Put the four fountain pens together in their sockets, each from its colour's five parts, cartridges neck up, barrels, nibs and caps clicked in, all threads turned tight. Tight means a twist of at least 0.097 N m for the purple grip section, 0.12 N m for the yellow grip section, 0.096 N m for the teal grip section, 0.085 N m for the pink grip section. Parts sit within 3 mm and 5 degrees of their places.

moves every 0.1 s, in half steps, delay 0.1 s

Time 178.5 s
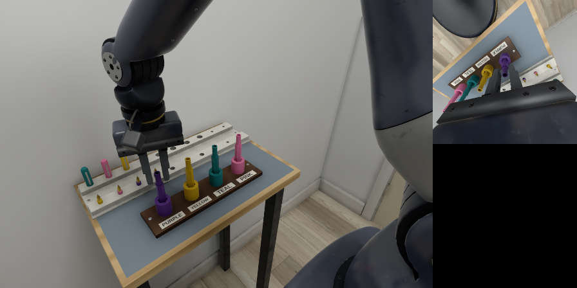C534 R467588350500600500409500458021e514468316

R502498501500460500500
hold
hold
R501500498500500500479
hold
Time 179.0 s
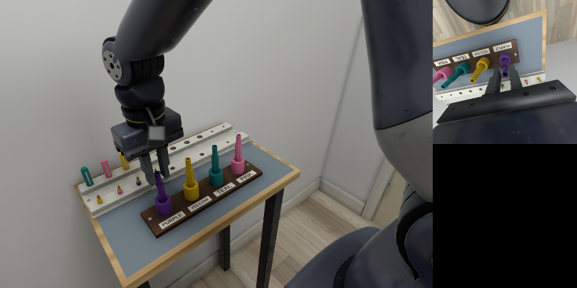C534 R467588350500600500425500434021e514468316

hold
hold
hold
hold
R502498501500526500500
R502498501500570500500
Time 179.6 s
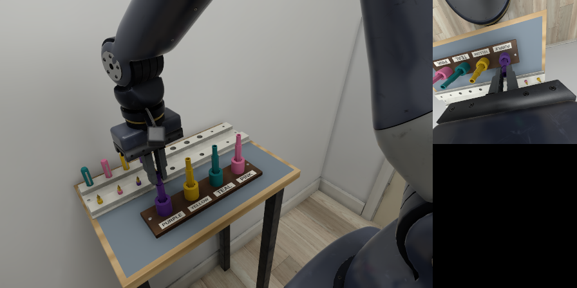C534 R467588350500600500423500436011e514468316

R503500499500600500500
R503500499500606500500
R503500499500608500500
R503500499500610500500
R503500499500610500500
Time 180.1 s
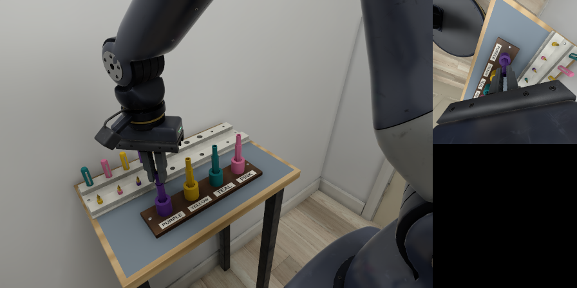C534 R467588350499600500403499524011e514468316

R502500501500610500500
R502500501500610500500
R502500501500608500500
R503500499500610500500
R503500499500610500500
